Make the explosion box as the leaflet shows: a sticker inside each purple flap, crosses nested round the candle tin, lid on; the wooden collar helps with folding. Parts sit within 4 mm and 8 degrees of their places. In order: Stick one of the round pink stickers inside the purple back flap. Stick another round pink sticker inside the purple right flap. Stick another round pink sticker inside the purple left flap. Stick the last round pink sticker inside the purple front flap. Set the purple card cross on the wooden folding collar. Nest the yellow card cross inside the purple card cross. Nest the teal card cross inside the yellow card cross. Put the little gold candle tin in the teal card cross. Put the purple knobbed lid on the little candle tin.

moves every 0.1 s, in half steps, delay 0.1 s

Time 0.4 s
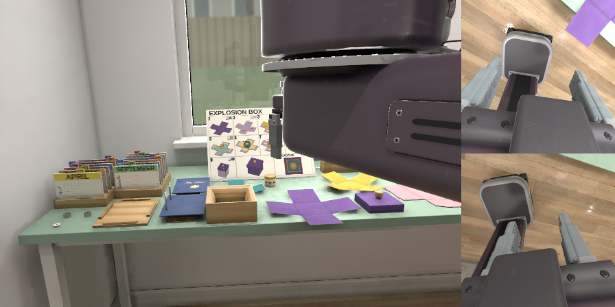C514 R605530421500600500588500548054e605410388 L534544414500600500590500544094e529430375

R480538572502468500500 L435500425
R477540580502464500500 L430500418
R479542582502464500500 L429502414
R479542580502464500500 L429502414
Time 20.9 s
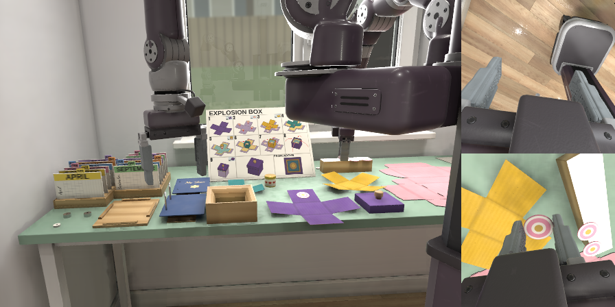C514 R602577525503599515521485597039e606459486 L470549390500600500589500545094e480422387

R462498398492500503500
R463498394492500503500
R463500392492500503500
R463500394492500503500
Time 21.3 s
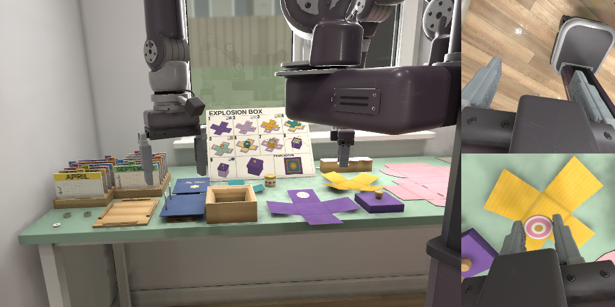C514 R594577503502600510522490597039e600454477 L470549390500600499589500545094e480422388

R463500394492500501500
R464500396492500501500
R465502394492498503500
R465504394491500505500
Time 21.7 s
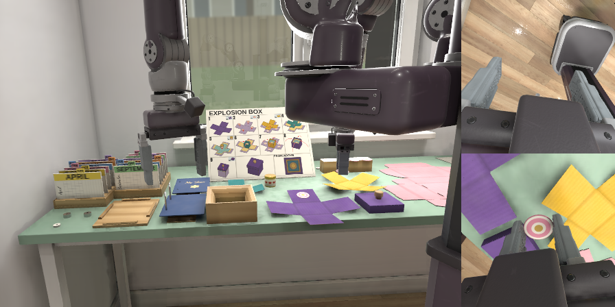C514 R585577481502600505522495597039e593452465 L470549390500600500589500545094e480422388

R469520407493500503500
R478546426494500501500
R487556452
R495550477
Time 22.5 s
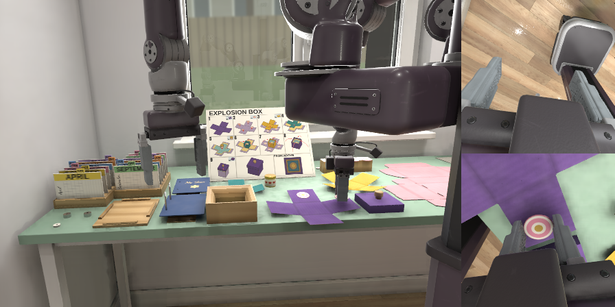C514 R578590461501600500522500598039e583463454 L470549390500600500589500545094e480422388

hold
R502508500
R502518502500500502500
R502520502
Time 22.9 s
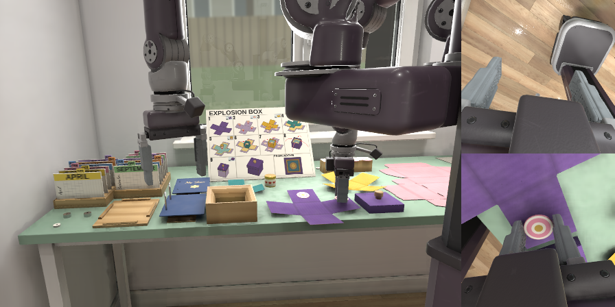C514 R578591461501600500522500598039e584464454 L470549390500600500589500545094e480422388

R502518500
R502516500
R502514498502500500510
R502508498502500500503
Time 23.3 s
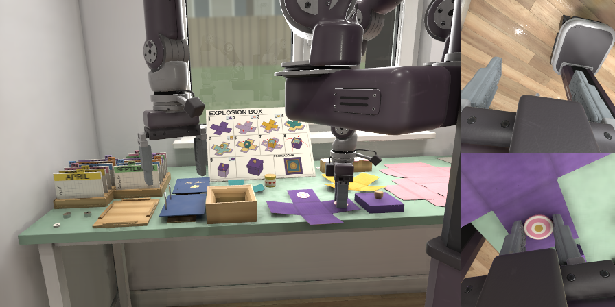C514 R578595461500600500522500598039e583468455 L470549390500600500589500545094e480422388

R502500498500498500507
R502490500
R502484500
R502482500
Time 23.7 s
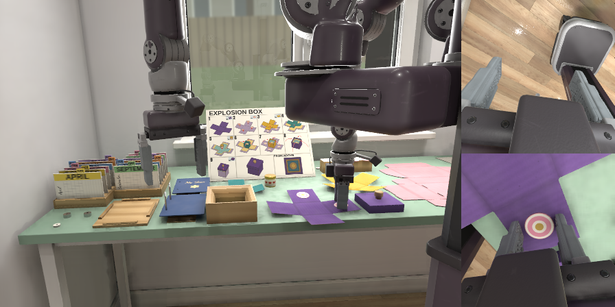C514 R578595461500600500521500598046e584469454 L470549390500600500589500545094e480422388

R502482498
hold
hold
R502498498500500500469
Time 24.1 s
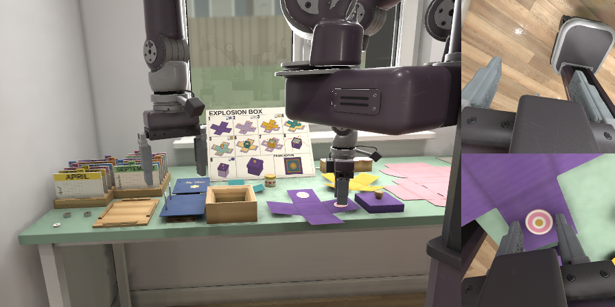C514 R578592461500600500521500598046e584466454 L470549390500600500589500545094e480422388

hold
hold
hold
R502502500
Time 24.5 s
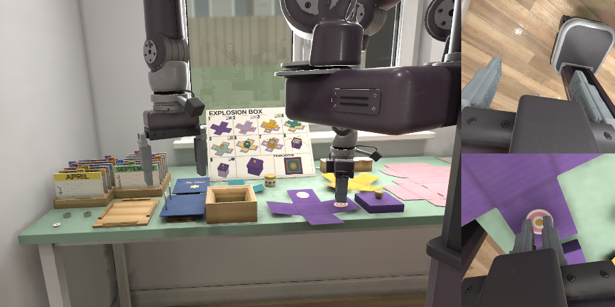C514 R578592461500600500521500598015e584466454 L470549390500600500589500545094e480422388

R502512500
R502522500
R502522498
R502518498
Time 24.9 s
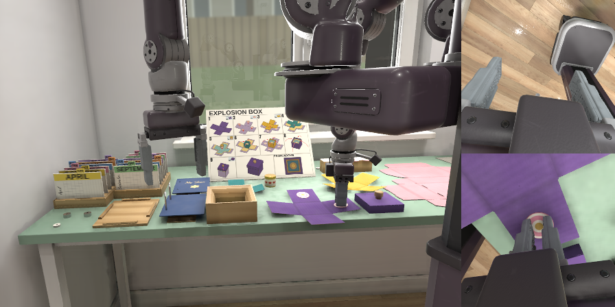C514 R578596461500600500521500598015e584468455 L470549390500600500589500545094e480422388

hold
hold
hold
R502488500
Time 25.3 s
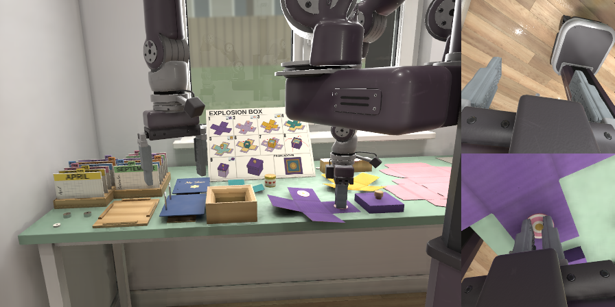C514 R578596461500600500521500598015e584470454 L470549390500600500589500545094e480422388

R502468500
R505440509
R512420518500500500539
R525424540
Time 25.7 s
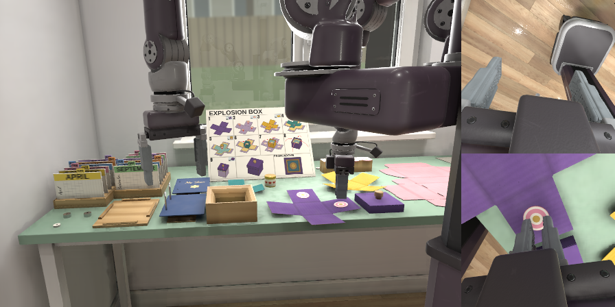C514 R579585463500600500521500598019e585458456 L470549390500600500589500545094e480422388

R535442566
R543468583
R548488590
R548496592
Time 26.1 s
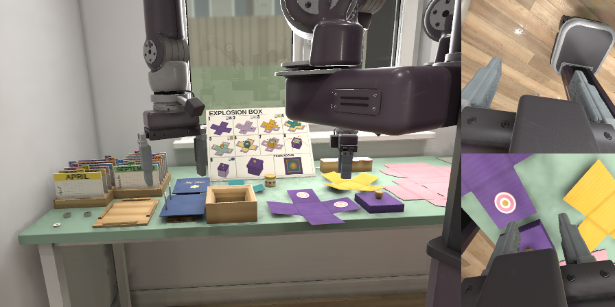C514 R586577478500600500521500598054e589450468 L470549390500600500589500545094e480422388

R544496587
R533496565
R522498542
R516498533
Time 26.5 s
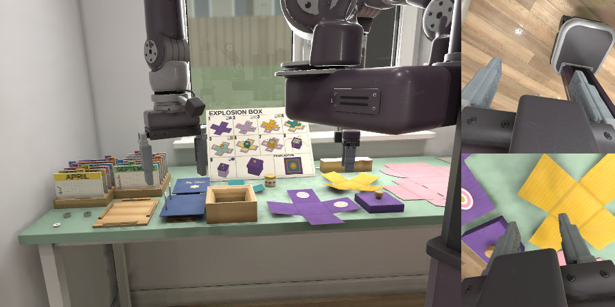C514 R595576493500600500521500598054e596450484 L471549390500600500589500545094e480422388

R514496530
R514496530
R514498526
R512500526
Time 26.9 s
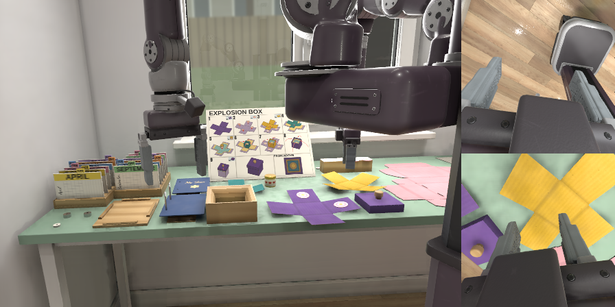C514 R598576499501600500521499598054e599450489 L470549390500600500589500545094e480422388

R522498546
R538498572
R546500589
R548500592
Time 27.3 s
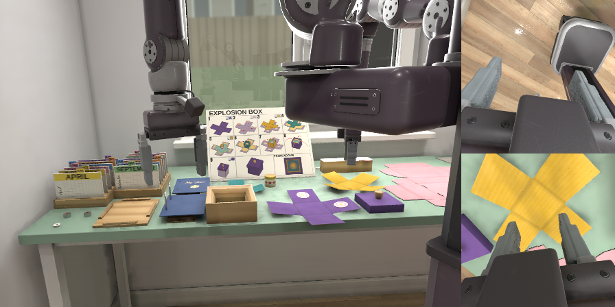C514 R604576512500600500521500598054e605452492 L470549390500600500589500545094e480422388

R548498592
R550498592
R548500588
R544500585
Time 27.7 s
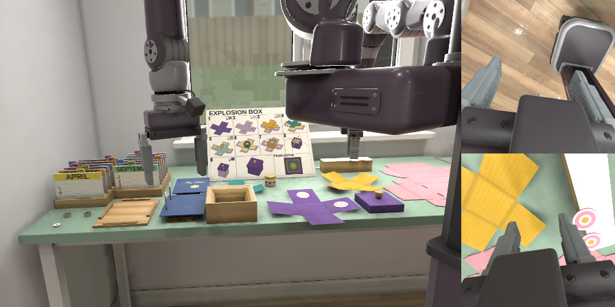C514 R614576532500600499521501598054e614459494 L471549390500600500589500545094e480422387

R537500570
R526504546
R515504524
hold
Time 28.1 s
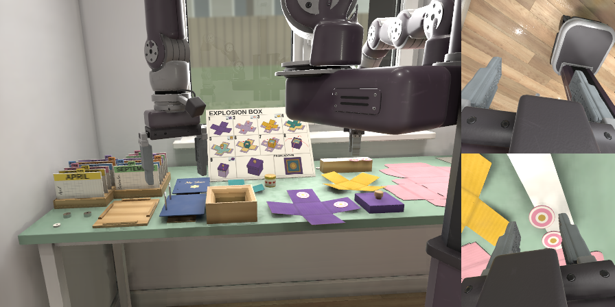C514 R621577546500600499521501598054e619471496 L471549390500600500589500545094e480422387

hold
hold
R500510500502502500494
R500522500504502499500
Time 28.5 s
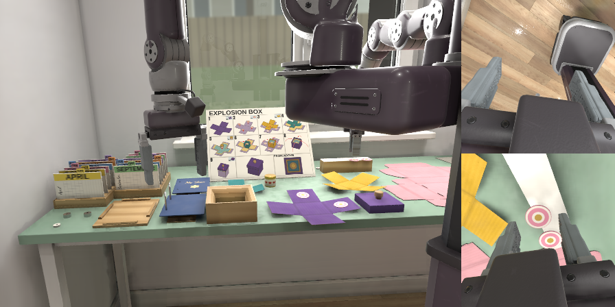C514 R622578546500600500522500598048e620473496 L470549390500600500589500545094e480422387

R502526498506500499500
R502522498
R500518498
R500514498
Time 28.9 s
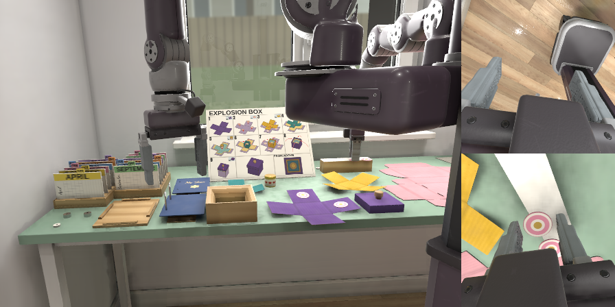C514 R622583546501600503522497598048e620476496 L471549390500600500589500545094e480422388

hold
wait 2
R500502498500500500493
hold
hold
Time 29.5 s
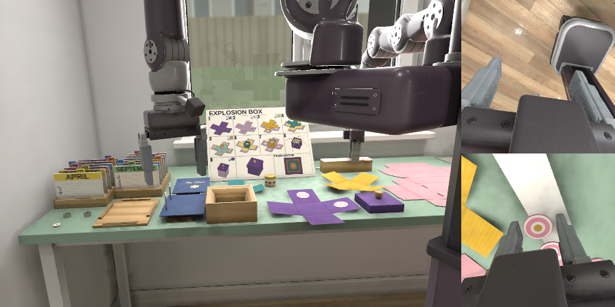C514 R622584546501600504522496598047e620477496 L470549390500600500589500545094e480422388

hold
hold
hold
R501502496500500500494
hold
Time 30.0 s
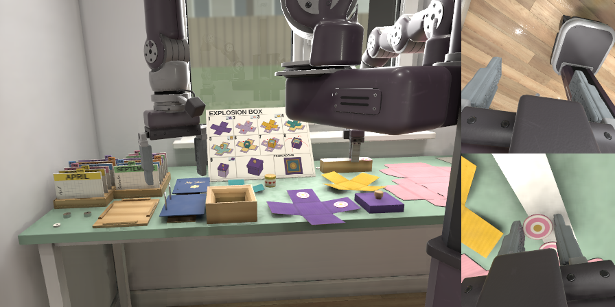C514 R622584546501600504522496598042e620477496 L470549390500600500589500545094e480422388

hold
hold
R501502490500500500496
R503502478504500499500
R503506476512500498500
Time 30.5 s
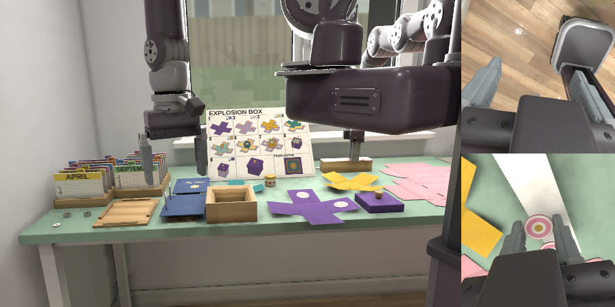C514 R622584546501600505522495597039e620476496 L470549390500600500589500545094e480422388

R503512482521500495500
R499502490517500496500
R497482492504500499500
R488460486
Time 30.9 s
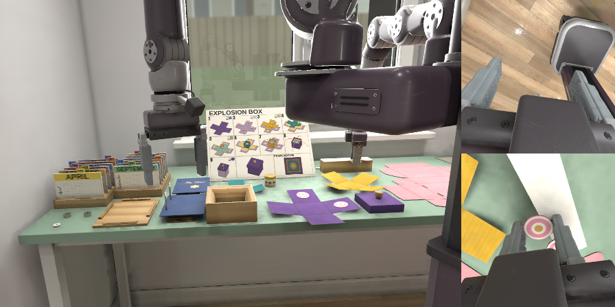C514 R622585543504598517521482596039e619470496 L470549390500600500589500545094e480422388

R468444469
R447452448498500502500
R431476432496500501500
R424494423494500501500
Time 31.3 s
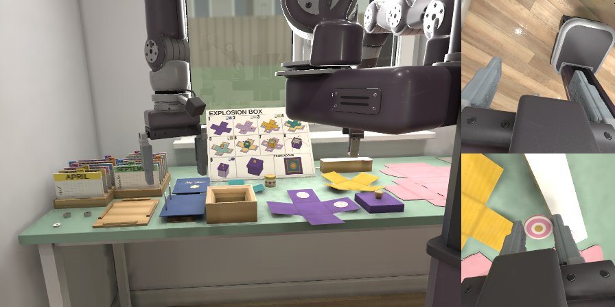C514 R615575537504598518522482596039e614457494 L471548390500600499589500545094e480422388

R422498422494500501500
R422500422493500503500
R421500418493500503500
R421500414494500501500
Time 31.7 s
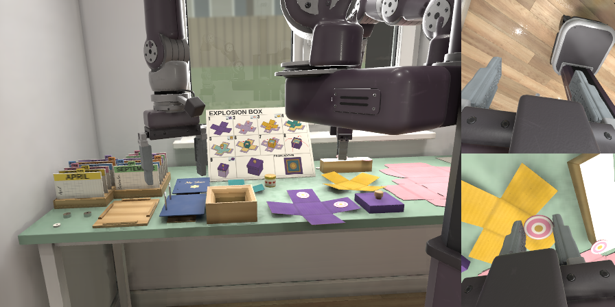C514 R598575521503599514522486597039e601452491 L470549390500600499589500545094e480422388

R423500414494500501500
R425500417493500503500
R425502419493500503500
R425502419
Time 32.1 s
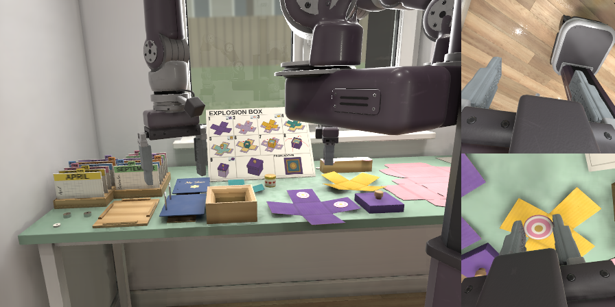C514 R580574504503599510522490597039e586450482 L470549390500600500589500545094e480422388

R425500419494498501500
R425500419493498503500
R425502419493500503500
R424500421493500503500
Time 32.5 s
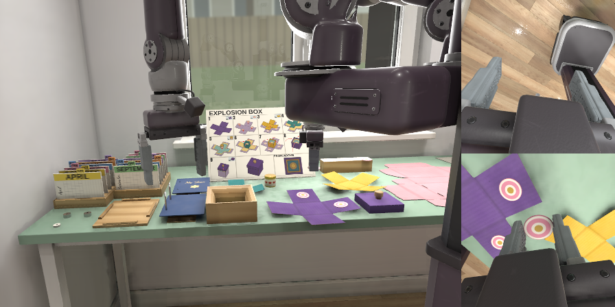C514 R563575488502600507522493597039e572450471 L470549390500600500589500545094e480422388

R426500421493500503500
R426504421
R428508421495500503500
R437526430493500503500
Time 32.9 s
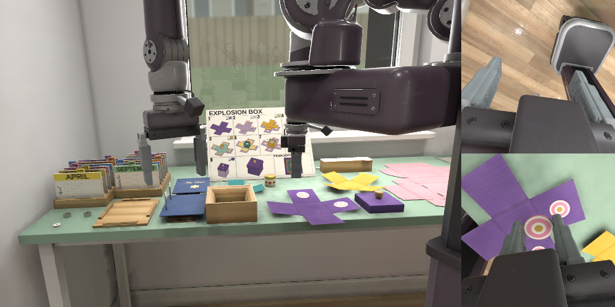C514 R545575471501600503522497598039e557450460 L470549390500600500589500545094e480422388

R455556449
R472566470
R488556486
R499534496
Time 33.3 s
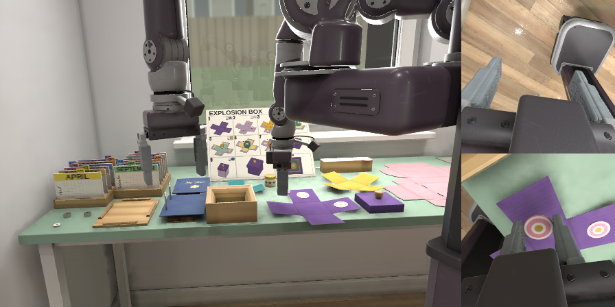C514 R534585460501600500522500598039e548460452 L470549390500600500589500545094e480422388

R502514498
R502502498
hold
hold
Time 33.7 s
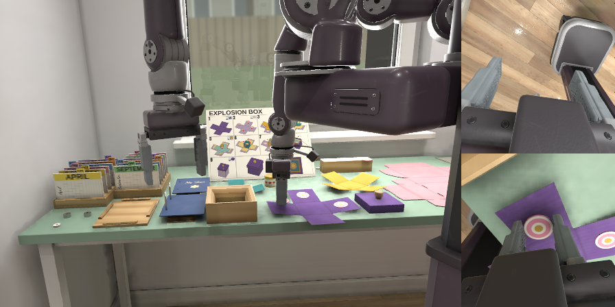C514 R534590459500600500522500598039e547465452 L470549390500600500589500545094e480422388

R500512498
R499524496
R501526496
R502522498500500500510
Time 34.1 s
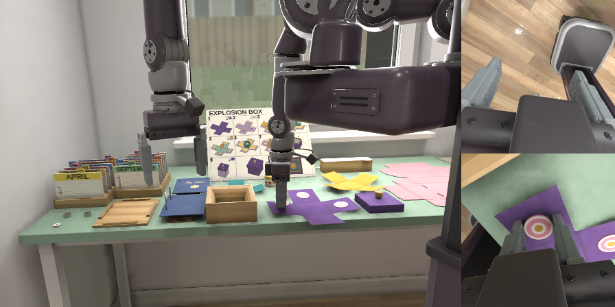C514 R533593459500600500522500598039e547468451 L470549390500600500589500545094e480422388

R504512499500500500503
R502500498500500500503
R502490498
R502484500
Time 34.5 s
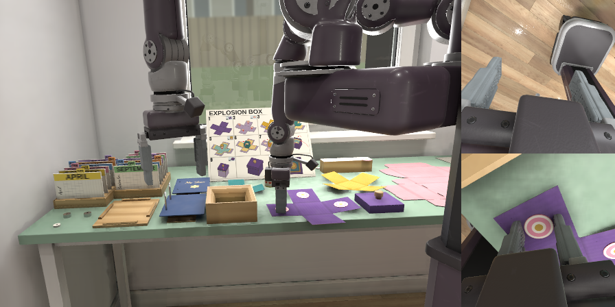C514 R533596459501600500522500598046e547471451 L470549390500600500589500545094e480422388

R502482500
R502482498
R502488498
hold
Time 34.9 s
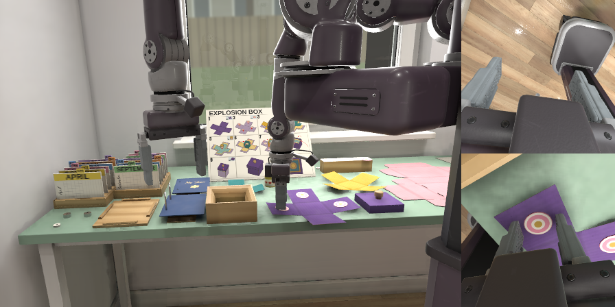C514 R533592458501600500522500598046e547467451 L470549390500600500589500545094e480422388

hold
R502498500500500502469
hold
hold
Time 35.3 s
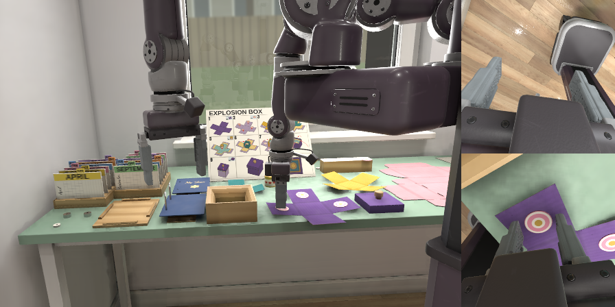C514 R533592459500600500522500598042e547467451 L470549390500600500589500545094e480422388

hold
R502506498
R502518498
R502522500
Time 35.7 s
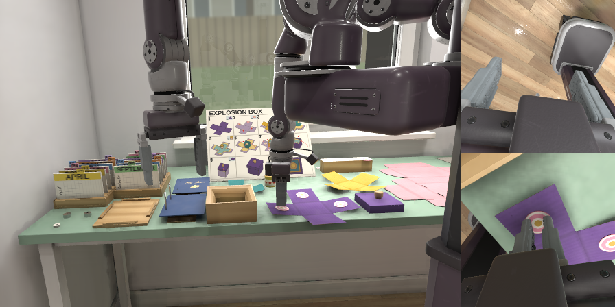C514 R533593459500600500522500598015e547467451 L470549390500600500589500545094e480422388

R502520500
R502514498
hold
hold
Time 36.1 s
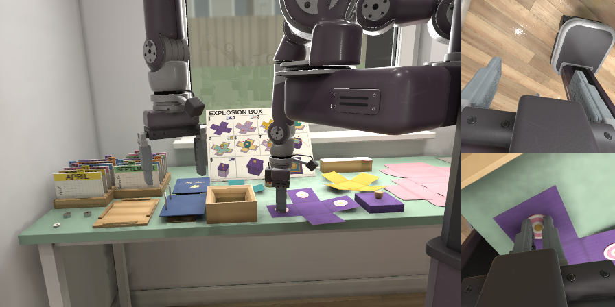C514 R533596459500600500522500598015e547471451 L470549390500600500589500545094e480422388

R502486498
R504464501
R507434505
R518414513500500500539
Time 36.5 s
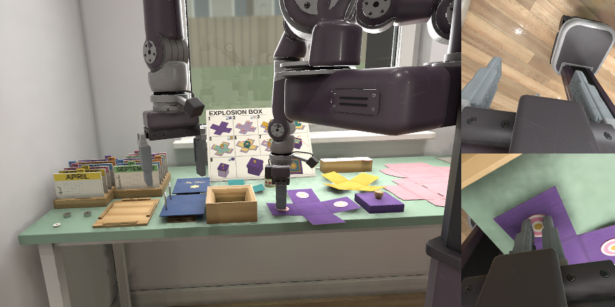C514 R533593459500600500522500598015e547467451 L470549390500600500589500545094e480422388

R538418530
R558434549
R572460563
R581482568
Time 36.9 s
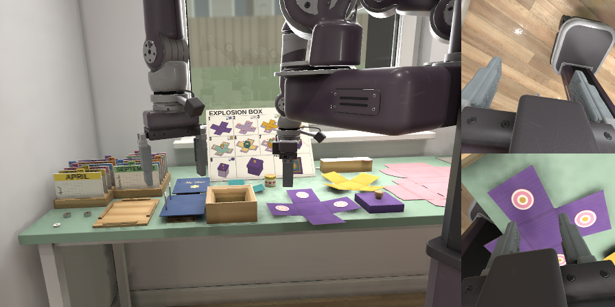C514 R543575467499600500522500598054e557449460 L470549390500600500589500545094e480422388

R583494570
R583498572
R585498571
R587498571
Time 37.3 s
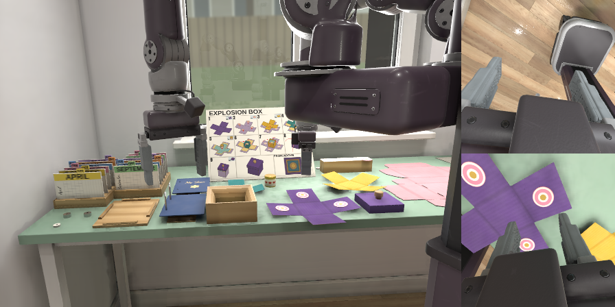C514 R558574481500600500522500598054e567448471 L470549390500600500589500545094e480422388

R585498571
R585500573
R585500573
R585498573
